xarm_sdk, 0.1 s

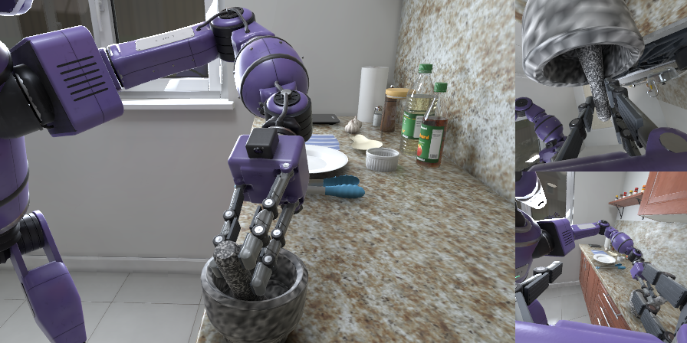R 454 -49 1212, -36 93 -7, 93 36 -4, 128. L 633 183 1043, 45 -78 -43, 88 48 6, 26. Camera 891 -23 1268, -70 63 -35, 67 74 -1
right.set_servo_cartesian([453.7, -49.1, 1212.0, -147.5, -85.2, 78.5])
right.set_gripper_position(850)
left.set_servo_cartesian([632.8, 182.8, 1043.3, 172.4, 64.4, 111.7])
left.set_gripper_position(175)

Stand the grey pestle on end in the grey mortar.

right.set_servo_cartesian([453.6, -49.4, 1212.0, -147.4, -85.3, 78.4])
left.set_servo_cartesian([632.9, 181.4, 1042.3, 172.4, 64.4, 111.7])
left.set_gripper_position(342)
